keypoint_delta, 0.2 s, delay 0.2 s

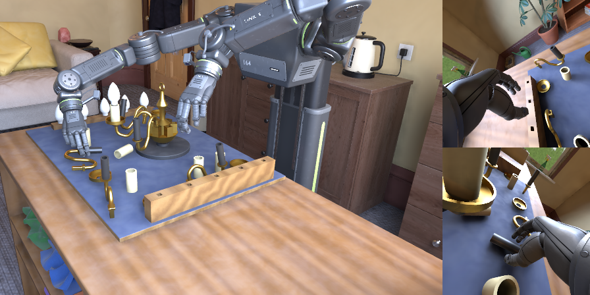R -380 491 1071, 15 99 4, 28 0 -96, 35, tips 12 15 105, 19 63 106, 5 63 105, -8 33 55, -18 33 50. L -56 324 865, 0 100 0, 45 0 89, 36, tips 13 -15 105, 20 -64 106, 5 -64 105, -8 -34 56, -18 -33 50. Base. Camera 521, 2 40 92, 100 -4 0

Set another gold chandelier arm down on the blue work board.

R520500505462502497468503489t500500500i500500500m500501500r500500499l501500500 L500500500502500504498500496t500500500i500500500m500500500r500500500l500500500 B500500500
